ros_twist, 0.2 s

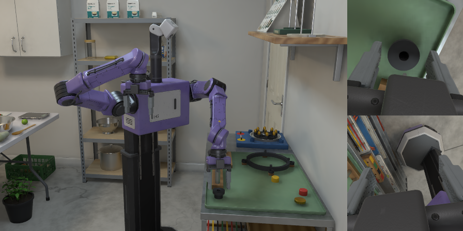R 345 -295 359, 0 0 -100, -81 -59 0, 94. L 610 -84 56, 21 -15 -97, -57 -82 0, 66. Base. Camera 1546 -1046 705, -76 59 -25, 61 79 0

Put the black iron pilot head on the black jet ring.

right_twist: {linear: {x: 0.000, y: 0.000, z: 0.000}, angular: {x: 0.00, y: 0.00, z: 0.00}}
right_gripper: {position: 0.094}
left_twist: {linear: {x: -0.003, y: 0.000, z: -0.038}, angular: {x: 0.00, y: 0.00, z: 0.00}}
left_gripper: {position: 0.066}
cmd_vel: {linear: {x: 0.000, y: 0.000}, angular: {z: 0.00}}
